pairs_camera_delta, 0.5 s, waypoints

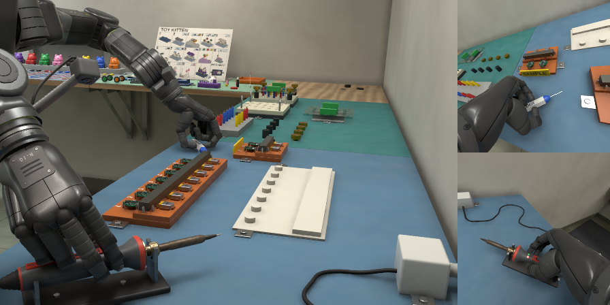R -133 112 530, 35 84 41, 45 23 -86, 18, tips 15 27 124, 24 60 126, 6 61 125, -10 40 62, -21 40 56. L -65 -3 1170, 5 100 2, -94 6 -33, 6, tips 17 -30 106, 18 -59 107, 6 -43 68, -9 -40 61, -21 -40 55. Base. Camera 1066, 3 -97 -25

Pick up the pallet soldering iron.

R: position x=+7 y=-55 z=+30 rotation rx=-0.1 ry=-8.5 rz=+3.0 grip=-15 thumb thumb_x=+3 thumb_y=+26 thumb_z=-9 index index_x=-2 index_y=-13 index_z=-5 middle middle_x=-1 middle_y=-10 middle_z=-5 ring ring_x=+0 ring_y=+1 ring_z=-5 little little_x=+0 little_y=+1 little_z=-3 | L: position x=+1 y=-47 z=-17 rotation rx=+1.4 ry=+1.9 rz=+1.7 grip=-4 thumb thumb_x=+0 thumb_y=-2 thumb_z=-1 index index_x=+1 index_y=+4 index_z=-1 middle middle_x=+0 middle_y=-1 middle_z=-3 ring ring_x=-1 ring_y=-2 ring_z=-2 little little_x=+0 little_y=-1 little_z=-2 | base forward=+0 left=+0 turn_left=+0.0
